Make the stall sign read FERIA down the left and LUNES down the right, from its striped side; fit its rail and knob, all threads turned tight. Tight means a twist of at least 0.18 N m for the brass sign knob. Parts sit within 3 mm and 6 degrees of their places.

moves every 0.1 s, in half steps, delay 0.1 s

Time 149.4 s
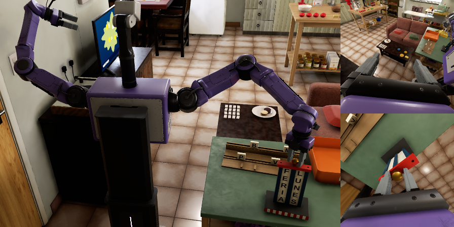C531 R625725514500600500569500428035e583649584 L380626693587543525522513403094e333655614

R500500500500500500496
hold
R500500500500500500496
R500500500500500500496
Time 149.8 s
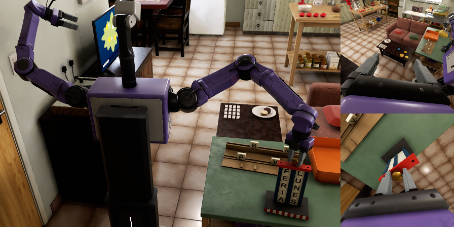C531 R625725514500600500569500428029e583649584 L380626693586543525522513403094e333655614

R500500500500500500496
R500498500500500500496
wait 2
R500500500500504500496
R500504500500508500500
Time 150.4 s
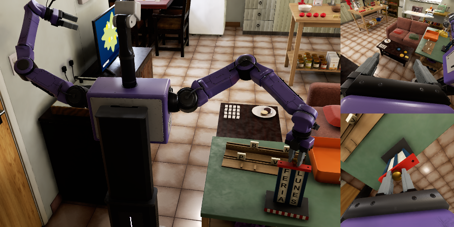C531 R625725514500600500569500428026e583649584 L380626693586543525522513403094e333655614

R500506500500520500500
R498506499500536500500
R498506499500548500500
R498506499502556501500
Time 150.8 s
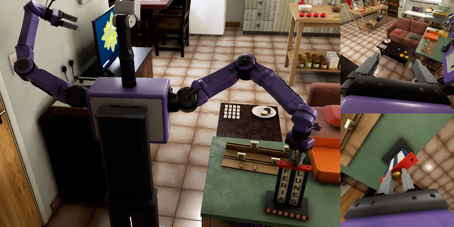C531 R625725514500600500556500417026e583649584 L380626693587543525522513403094e333655614

R500506500502548501500e502506501
hold
hold
R500504500
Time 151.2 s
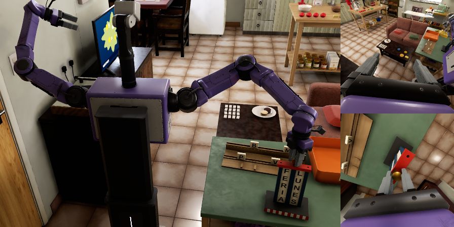C531 R625725514500600500538500408026e583649584 L380626693587543525522513403094e333655614

R500504500500504500500
hold
R500504500500504500519
hold
hold
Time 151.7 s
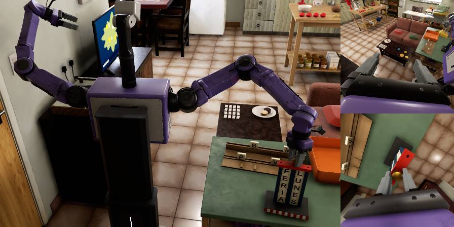C531 R624725514500600500537500407044e583649584 L380626693587543525522513403094e333655614

hold
R500490500500500500540
R500474500500500500540
R496450501498498499519
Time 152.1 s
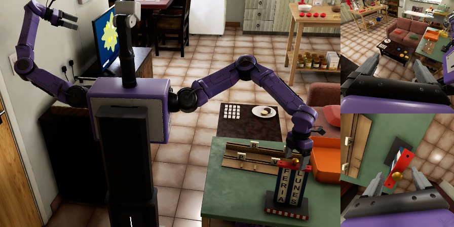C531 R625725514500600500537500407085e583649584 L380626693586543525522513403094e334655614

R488428505497494497500
R471422514494486494500
R448436528488474486500e458470575
R430454539483462480500e447478599
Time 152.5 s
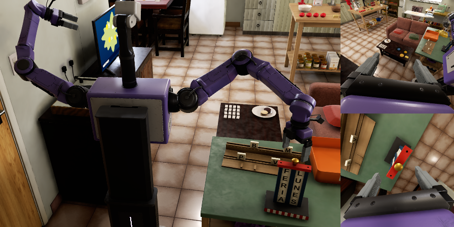C531 R620711516505600496544495410094e578643591 L380626693586543525522513403094e334655614

R420466545479456479500
R420470545479456479500
R422474543479458479500
R433478536482464482500e436496573
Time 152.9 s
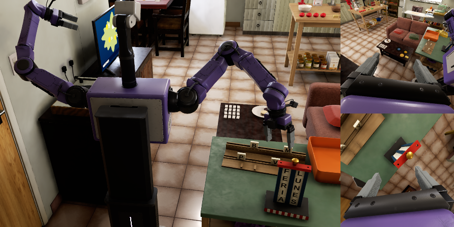C531 R605705524522597487565476428094e565640609 L380626693586543525522513403094e334655614

R448482526487472488500e453502553
R468488515492482491500
R487496509497492497500
hold
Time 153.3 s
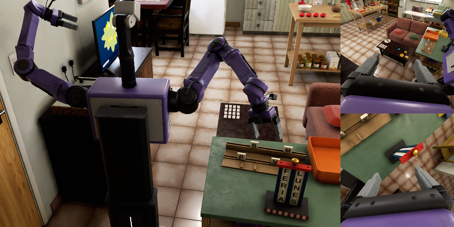C531 R598703528531594484572466439094e558640617 L380626693587543525522513403094e334655614

hold
R501500498
hold
hold
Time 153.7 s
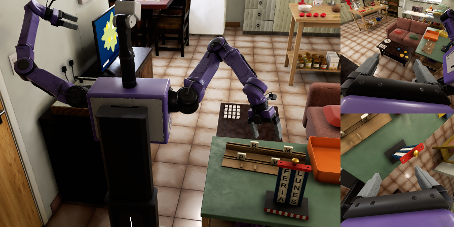C531 R598703528530594484572467439094e558640617 L380626693586543525522513403094e334655614

hold
hold
hold
hold
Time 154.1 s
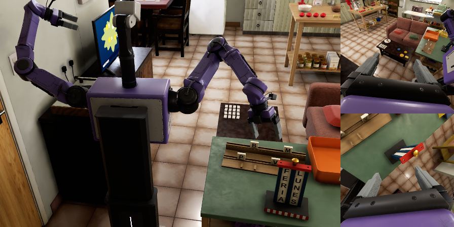C531 R598703528530594484572467439094e558640617 L380626693587543525522513403094e334655614

hold
hold
hold
hold
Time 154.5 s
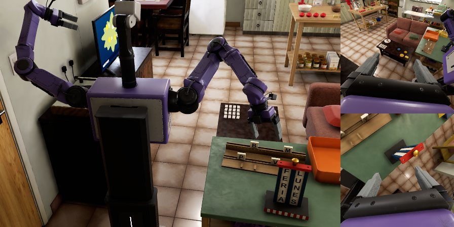C531 R598703528530594484572467439094e558640617 L380626693587543525522513403094e334655614

done
